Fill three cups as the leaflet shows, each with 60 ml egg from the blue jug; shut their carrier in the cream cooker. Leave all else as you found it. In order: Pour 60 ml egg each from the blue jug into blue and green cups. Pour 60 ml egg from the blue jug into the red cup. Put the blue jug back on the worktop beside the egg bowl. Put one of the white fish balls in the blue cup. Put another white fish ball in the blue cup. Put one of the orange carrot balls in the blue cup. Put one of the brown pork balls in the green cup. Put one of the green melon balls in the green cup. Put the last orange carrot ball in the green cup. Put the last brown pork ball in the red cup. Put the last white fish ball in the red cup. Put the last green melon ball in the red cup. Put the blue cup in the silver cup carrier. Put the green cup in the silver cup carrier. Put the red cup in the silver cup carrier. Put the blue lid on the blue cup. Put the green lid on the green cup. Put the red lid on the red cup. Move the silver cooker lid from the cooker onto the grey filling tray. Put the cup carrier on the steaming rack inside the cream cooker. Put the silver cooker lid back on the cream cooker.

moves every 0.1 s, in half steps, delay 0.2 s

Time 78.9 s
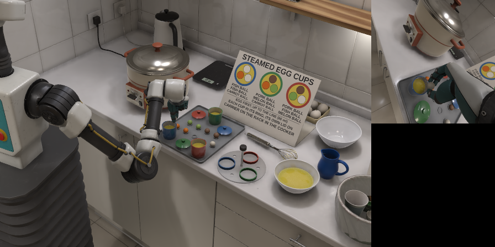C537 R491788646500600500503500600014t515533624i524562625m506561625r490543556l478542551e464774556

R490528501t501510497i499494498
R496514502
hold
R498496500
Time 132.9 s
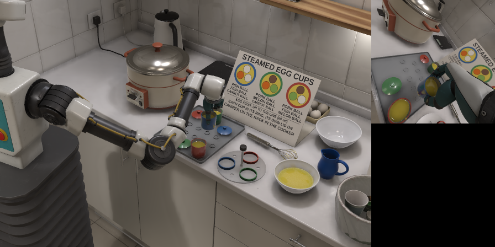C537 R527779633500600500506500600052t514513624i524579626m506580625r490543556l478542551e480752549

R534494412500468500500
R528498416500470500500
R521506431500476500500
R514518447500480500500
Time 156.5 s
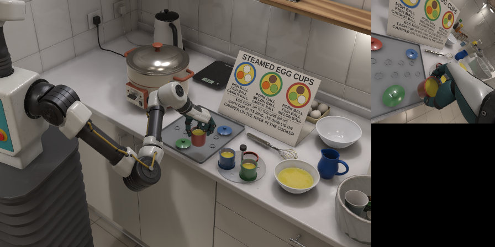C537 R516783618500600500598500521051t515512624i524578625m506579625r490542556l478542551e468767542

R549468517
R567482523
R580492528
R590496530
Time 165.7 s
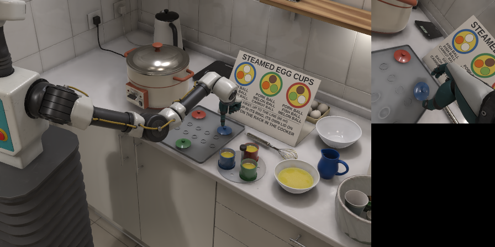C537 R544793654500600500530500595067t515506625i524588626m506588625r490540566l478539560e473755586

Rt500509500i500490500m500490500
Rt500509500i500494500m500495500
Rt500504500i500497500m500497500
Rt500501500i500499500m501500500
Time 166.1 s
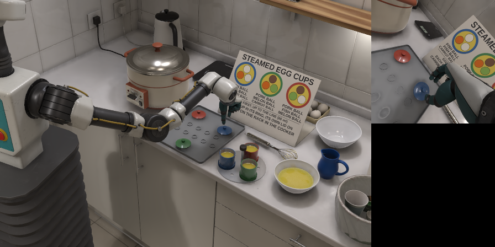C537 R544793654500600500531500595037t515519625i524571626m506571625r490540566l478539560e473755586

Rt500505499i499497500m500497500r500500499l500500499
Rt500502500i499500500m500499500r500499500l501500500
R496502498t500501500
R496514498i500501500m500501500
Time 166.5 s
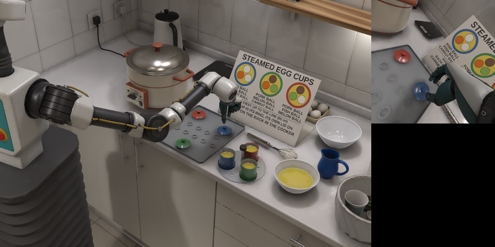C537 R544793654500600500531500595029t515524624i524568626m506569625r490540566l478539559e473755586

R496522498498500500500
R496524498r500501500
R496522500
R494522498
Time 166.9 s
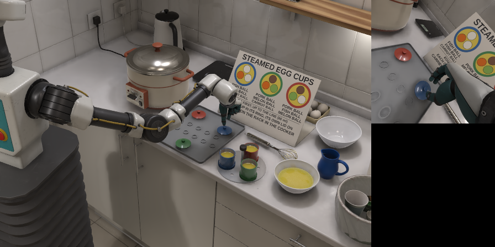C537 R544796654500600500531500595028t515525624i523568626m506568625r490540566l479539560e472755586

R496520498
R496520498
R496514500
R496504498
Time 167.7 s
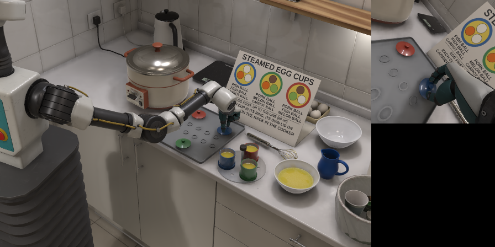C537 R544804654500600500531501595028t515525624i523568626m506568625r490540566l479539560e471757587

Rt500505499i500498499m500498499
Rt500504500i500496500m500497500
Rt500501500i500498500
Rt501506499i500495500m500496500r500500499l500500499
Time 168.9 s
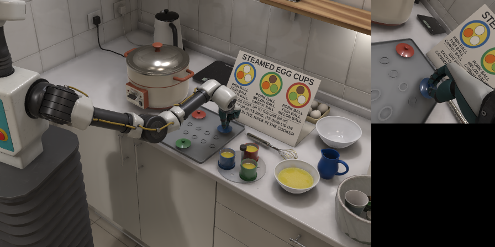C537 R544801654500600500531501595007t515537623i524559625m506559624r490540561l480539555e472756587

R496426498t502509497i499494498m499496499r500501498l500501498
R496446494500498500500
R495458484500494500500
R495472462500488500500t501507498m500497499r500501499l500501499
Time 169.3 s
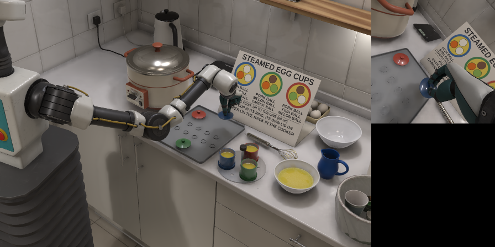C537 R544784654500600500531500595007t515537623i524558625m506559624r490540558l479539553e474753586

R495486433500478500500i499495499
R494494413500468500500r499501499l500501499
R495496403500464500500t501509497i499494498m500496499r499501499
R493496399502464502500t502511496i498493497m500496498l500501500
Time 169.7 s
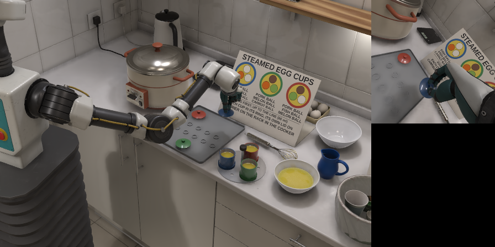C537 R543779646500600499522501598007t515536624i524558625m506558624r490541557l479541551e477752578

R491496399502462502500r500501499
R491494399500462500500t502512496m500495498
R493494399500462500500i499493498
R494506407500466502500
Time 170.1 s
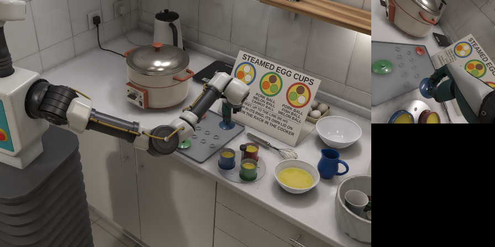C537 R543779625500600500495500600006t515537623i523558625m506558624r490542556l478542551e483747556

R493526423500472502500
R494540447500482502500
R496544474500490500500
R497532492
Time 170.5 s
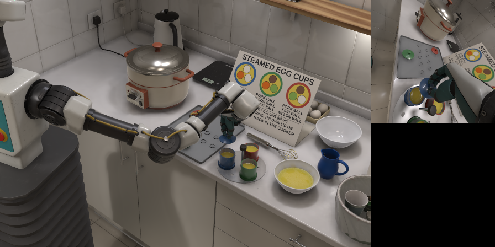C537 R542781606500600500471500596006t516537623i524558625m506558624r490543556l478542551e484739542

R496514498
hold
R496496500
hold
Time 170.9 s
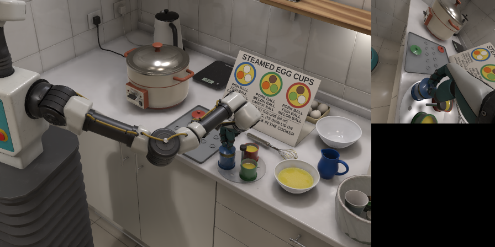C537 R542789603500600500466500594006t516537623i524558625m506558624r490543556l478542551e484741541

R496498500
R496502500
R496504500
R496506500
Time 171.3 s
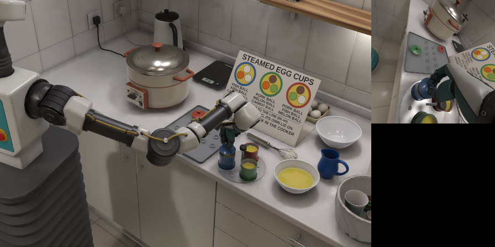C537 R542789603500600500466500594006t516537623i524558625m506558624r490543556l478542551e484741542

R496506500
R496506500
R496504500
R496504500
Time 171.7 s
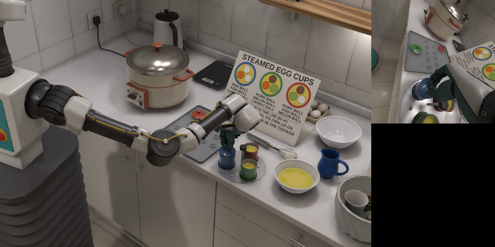C537 R542791603500600500466500594006t516537623i524558625m506558624r490543556l478542551e483742542

R496502500
R496500500
R496496500
hold
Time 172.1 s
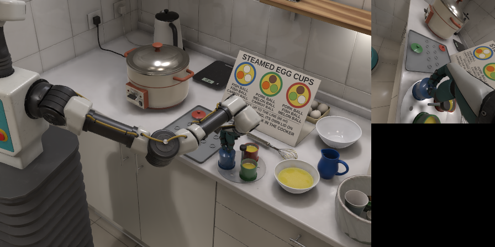C537 R542792603500600500466500594006t515536624i524558625m506557624r490543556l478542551e483743543

hold
hold
hold
hold
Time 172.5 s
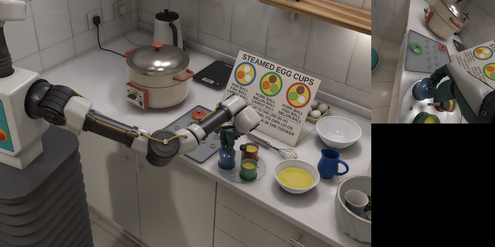C537 R542792603500600500466500594006t515536624i524558625m506557624r490543556l478542551e483743543

Rt500506498i499496499m500498499
Rt500501500i500499500m500499500
Rt500498500i500502500m500502500
Rt500497500i500504500m500504500
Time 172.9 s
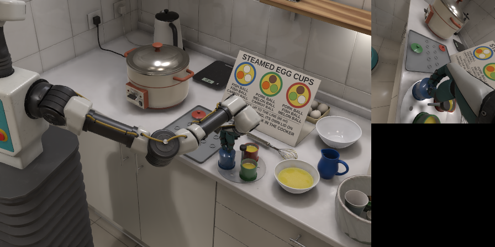C537 R542792603500600500466500594006t515536624i524558625m506557624r490543556l478542551e483743543

Rt500492500i500510500m500509500r500499502l500499501
Rt500491500i500509500m500509501r500500504l501498503
Rt500494500r500499503l501498506
Rr500498506l500500504
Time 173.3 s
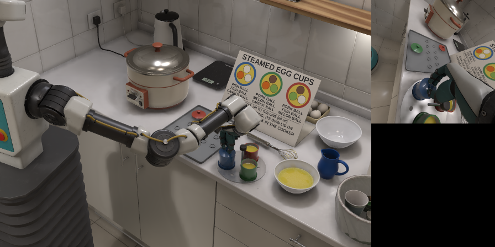C537 R542792603500600500466500594016t515532624i524563625m506562624r490542556l478542551e483743543

R496484500l500500502
R496460500r500501503l500500502
R496442500500502500500r500500502
R494436506500506500500r500500502l500500502
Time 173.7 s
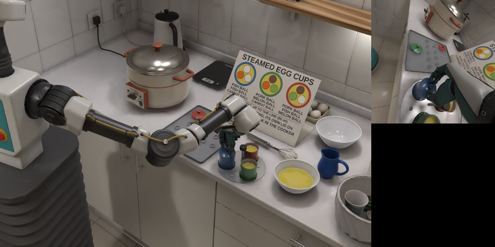C537 R542791603500600500466500594028t515526624i524569625m506568625r490540563l478540556e483742543

R493446516500512500500
R490470529500520500500r500500501
R485490541502528500500
R482498551502534500500l501499501
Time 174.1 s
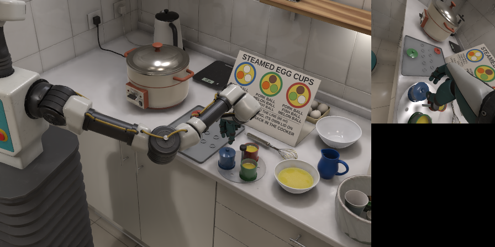C537 R542780605500600500471501596028t515525624i524569625m506568625r490540565l478540559e485737540

R484496553500538500500
R484496555500538500500
R482498553500538500500
R478496551502538500500
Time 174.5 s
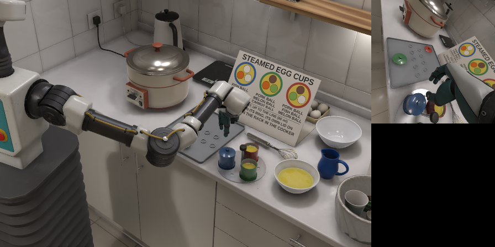C537 R539779615500600499494500600028t515525624i524569625m506568625r490540566l479539560e484738538

R475496544502538500500
R471498538500538500500
R466498532500536498500
R460496527500536498500
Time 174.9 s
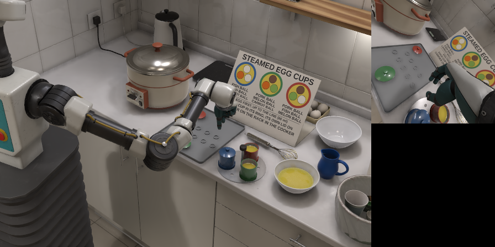C537 R535779625499600500522500597028t515525624i524569625m506568625r490540566l479539560e482745540

R454496521500538500500
R451498517500538500500
R447498510500538500500
R442498504500538500500
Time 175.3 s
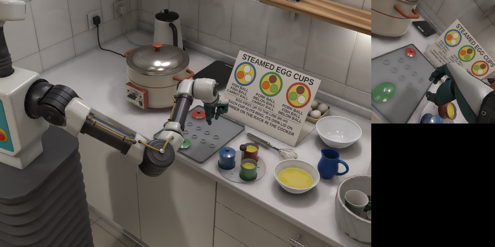C537 R527779631500600500548500588028t515525624i524569625m506568625r490540566l479539560e478753542

R440496502498538500500
R438496502498536502500
R438498502500536502500
R440504500500534500500
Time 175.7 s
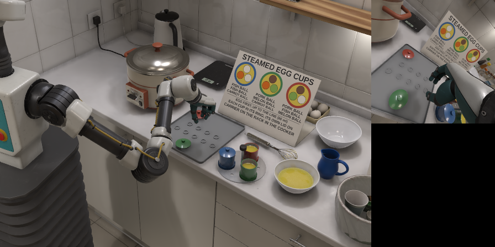C537 R516779632500600500571500571028t515526624i524569625m506568625r490540566l479539560e472763546

R450520501498530500500
R462546501498522500500
R476562500498512500500
R490558499
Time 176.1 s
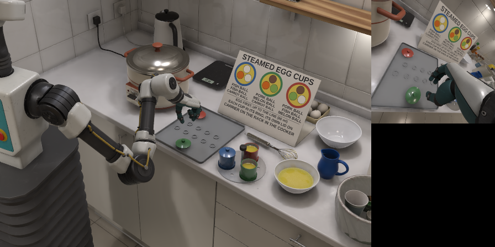C537 R504780632500600501586499550028t515526624i524569625m506568625r490540566l479539560e459778557

R498542500
hold
R498502500
hold
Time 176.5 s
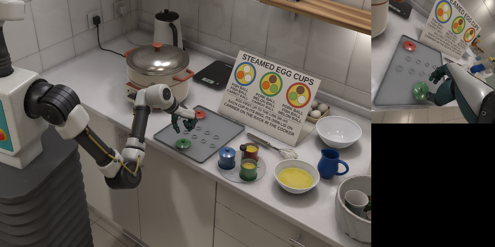C537 R501792632500600500589500546028t515526624i524569625m506568625r490540566l479539560e450784558

hold
hold
hold
R498498502
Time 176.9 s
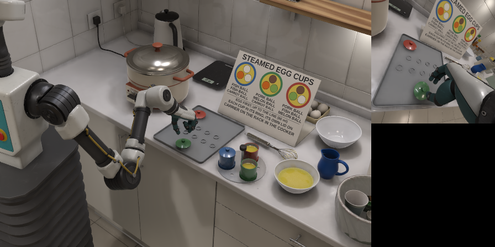C537 R501793632500600500589500546028t515526624i524569625m506568625r490540566l479539560e449785558

hold
R498498502
hold
hold
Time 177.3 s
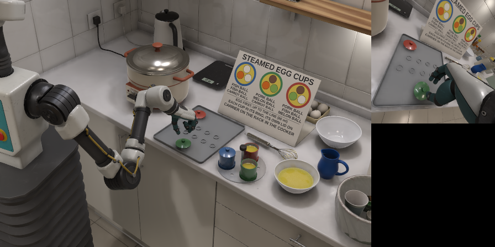C537 R501793632500600500589500546028t515526624i524569625m506568625r490540566l479539560e449785558

R498522500
R496544500498500500500
R496552500
R498542500
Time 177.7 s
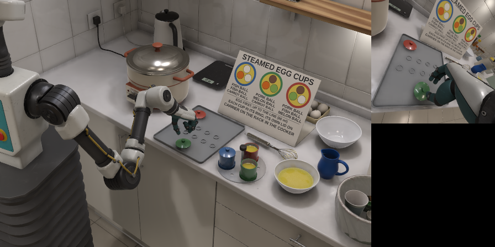C537 R502795632500600500589500546028t515526624i524569625m506568625r490540566l479539560e449785557

R498524500
R498506500500502500500
hold
R498496500500500500500
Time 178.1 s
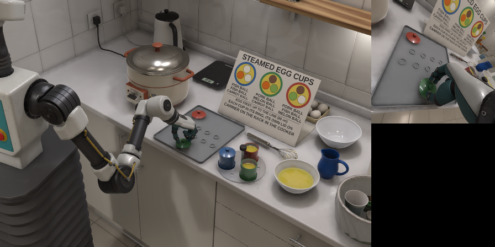C537 R501804632500600499589501546028t515526624i524569625m506568625r490540566l479539560e444787556

hold
Rt500504500i500494500m500494500
Rt500511500i500489500m500489500
Rt500501500i500499500m500499500
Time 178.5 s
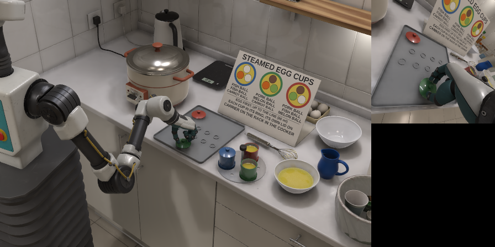C537 R501805632500600499589501545028t515526624i524569625m506568625r490540566l479539560e444787556

Rt500506499i499497499m500497499r500500499l500500499
Rt501511497i499494498m500495498r500500497l500500497
Rt501515496i499492498m500492497l501500497
Rt500495502i500502501m500498501r500500501l500500501
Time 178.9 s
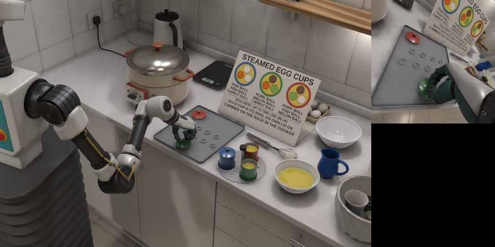C537 R501804632500600499589501545016t515531624i524563625m506563625r490540566l479539559e444787556

Rt500499500i499500500m500500501
Rt501505498i499497499m500498499r500500499l500501500
Rr500500497l501500497
R496492502t500504499i500498500l501501497
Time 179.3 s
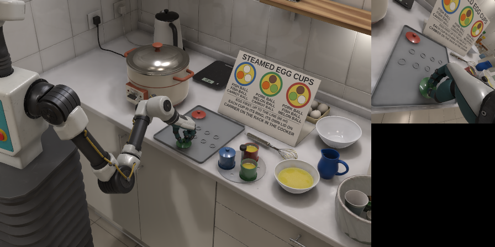C537 R501804632500600499589501545011t515534624i523561625m506559625r490540565l479539559e444787556

R498470502t500505499i500497499m500498499r500500497l501501498
R498442502r500500497l500500498
R498416500t500506499i500496499m500497499l500500498
R498406500r500500497l500500498
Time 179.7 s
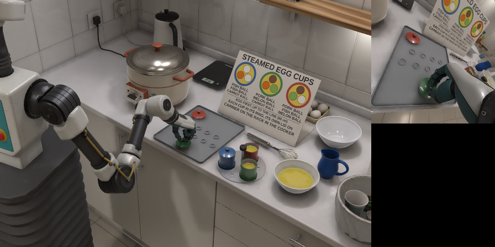C537 R501802632500600499589501545008t516536623i523560625m506558624r490540562l479540556e445787557

R498414500t501507498i499496499m500496499l500501498
R500434500t501506498r500501498l500501498
R512452499500504500500t501507498i499495499
R530462496500510500500r499501499l500501499
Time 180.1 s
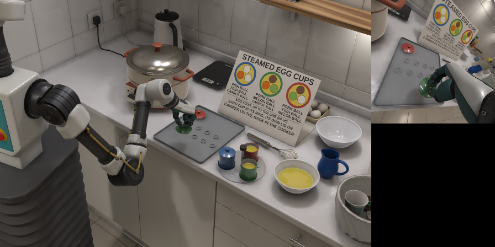C537 R501785632500600500589500545007t515536624i524559625m506558625r490540558l479540553e453782561

R559478490500520500500r499501499l500501499
R587490484500528500500
R604496481500532500500
R606496479500534498500t501509497i499495498m500496499r500502499
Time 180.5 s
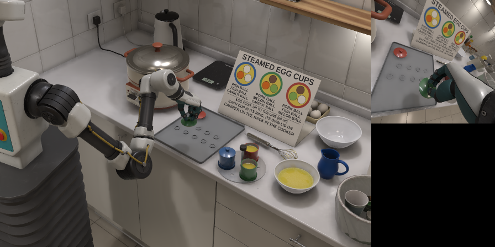C537 R509777631500600499592501538007t515536624i524559625m506557625r490541557l478542551e460777563

R604496469500536498500t501511496i499494497m500495498
R597496457500538498500t501512496
R588496442500538498500i499493498
R579496427500538498500m499495498
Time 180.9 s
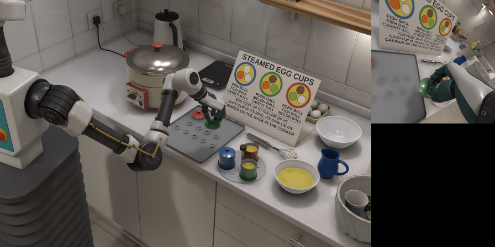C537 R532777626499600499599501514006t515536624i524559625m507557625r490543556l478542551e468769564

R566496412500538498500
R555496402500538498500
R547496399500538498500t502509497i498494498m500496498
R541500403500536498500t502507498i498495498m500498499
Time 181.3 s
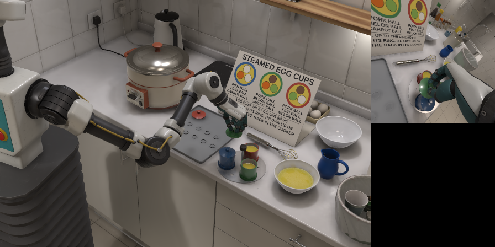C537 R549778612499600500599501486006t515537623i524558625m506557625r490543556l478542551e475761559

R531520422498528498500
R522540443498520498500t501507498
R508546472t501508497
R501540490
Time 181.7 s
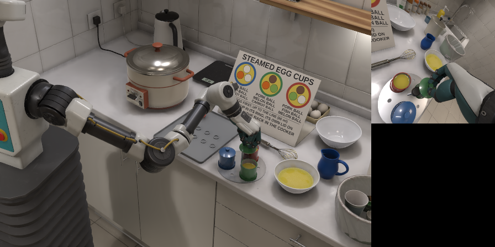C537 R559780591500600500592500462006t516537624i523559625m506557625r490543556l478542551e479753547

R496524498500500500500t501509497i499494498m500497499
hold
hold
hold
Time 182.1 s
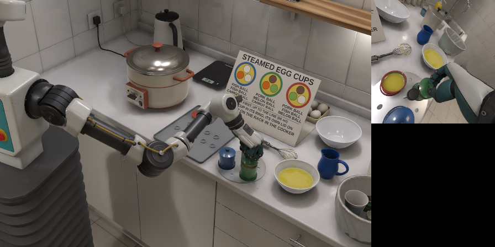C537 R561789588500600500591500458006t516537623i523559625m506557625r490543556l478542551e478755544

R498496500
hold
R496498500
R496500500
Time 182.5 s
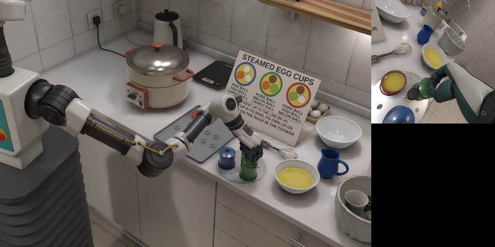C537 R561789588500600500591500458006t516537623i523559625m506557625r490543556l478542551e478755544

R496504498
R496506498
R496506500
R498504502
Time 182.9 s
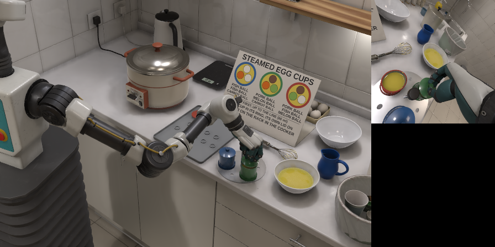C537 R561790588500600500591500458006t516537623i523559625m506557625r490543556l478542551e477755544

R498504500
R498504500
R498504500t501507498m500498499
hold
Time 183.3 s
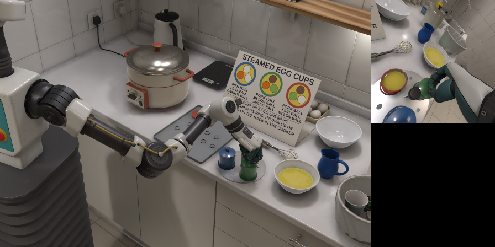C537 R561792588500600500591500458006t515537623i523559625m506557625r490543556l478542551e477756544

R498496500t501508497
Rt501509497i499494498
hold
hold
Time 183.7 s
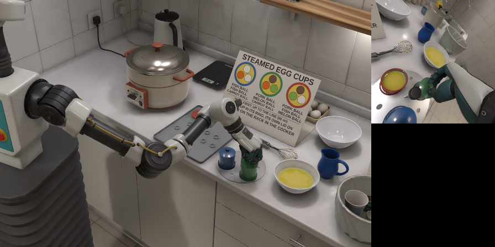C537 R561792588500600500591500458006t515536624i523559625m506556625r490543556l478542551e477757545

R496496500
hold
Rt501508498m500499500
Rt501504499i499497499
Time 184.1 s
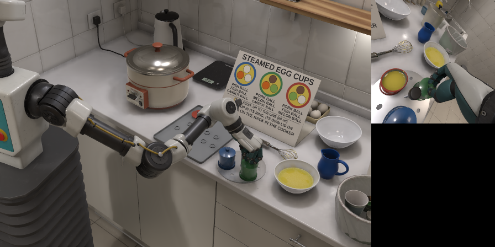C537 R561792588500600500591500458006t515536623i524558625m506556625r490543556l478542551e477756545

Rt500501500i500499500m500499500
Rt500498500i500502500m500502500
Rt500496500i500504500m500504500
Rt500492500i500509500m500511500r500499502l500499501
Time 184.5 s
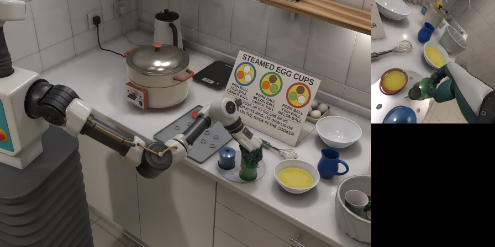C537 R561792587500600500591500458007t515535624i524559625m506557625r490543556l478542551e477756545

Rt500492500m500510500r500498503l501498503
Rr500498507l501498506
Rr500500504l500500504
R496486500r500500503l500500502
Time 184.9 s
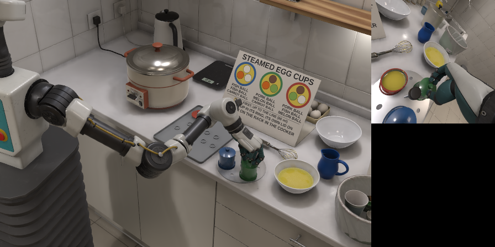C537 R561792587500600500591500458024t515528624i524567625m506566625r490542558l478541552e477756545

R496462500r500500502l500500502
R496442504
R493434512500496500500r500500502
R484446529500488500500l500500501
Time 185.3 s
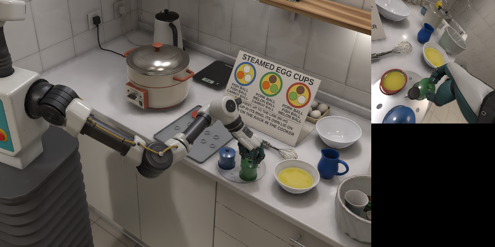C537 R560789588500600500591500458028t515526624i524568625m506568625r490541563l478540557e477755544

R474468552500478500500
R467490570498470500500r500499501
R462496582500464500500
R460498585500462500500r500499501l501499501
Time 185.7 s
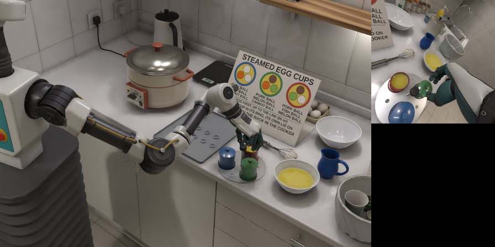C537 R558779594500600500594500466028t515526624i524568625m506568625r490541565l478540559e479753546

R460498585500462500500
R462498584500464500500
R460496585500464500500
R460496585500464500500
